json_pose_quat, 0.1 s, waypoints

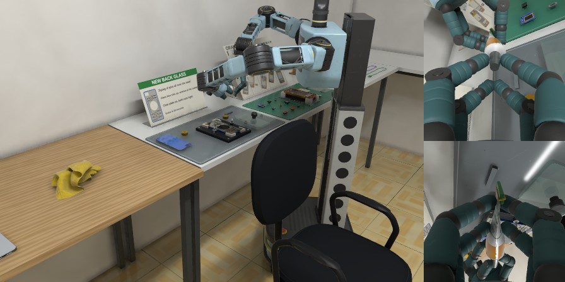R 407 -56 112, 17 43 -89, -96 29 -4, 0, tips 19 -5 130, 19 10 130, -19 15 129, -19 -12 130. L 442 28 137, -29 -86 -42, -69 49 -53, 10, tips 19 14 130, 19 -13 130, -19 -6 131, -19 5 131. Base. Camera 301 1733 685, 11 -90 -43, -99 -12 0
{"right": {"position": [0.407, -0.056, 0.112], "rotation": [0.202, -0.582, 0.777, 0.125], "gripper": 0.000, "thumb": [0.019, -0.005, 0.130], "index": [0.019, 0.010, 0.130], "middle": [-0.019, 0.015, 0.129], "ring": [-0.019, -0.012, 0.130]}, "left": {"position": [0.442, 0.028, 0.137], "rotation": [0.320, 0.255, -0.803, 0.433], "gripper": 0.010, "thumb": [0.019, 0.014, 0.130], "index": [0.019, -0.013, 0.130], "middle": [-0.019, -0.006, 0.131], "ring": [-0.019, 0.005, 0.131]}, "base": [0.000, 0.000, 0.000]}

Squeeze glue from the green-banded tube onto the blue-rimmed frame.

{"right": {"position": [0.407, -0.055, 0.113], "rotation": [0.203, -0.582, 0.777, 0.128], "thumb": [0.018, -0.001, 0.128], "index": [0.020, 0.005, 0.128], "middle": [-0.018, 0.006, 0.126], "ring": [-0.018, -0.003, 0.126]}, "left": {"position": [0.447, 0.019, 0.148], "rotation": [0.119, -0.106, -0.836, 0.525], "gripper": 0.000, "thumb": [0.019, 0.006, 0.128], "index": [0.020, -0.002, 0.126], "middle": [-0.019, 0.007, 0.125], "ring": [-0.019, -0.008, 0.125]}, "base": [0.001, 0.000, 0.000]}
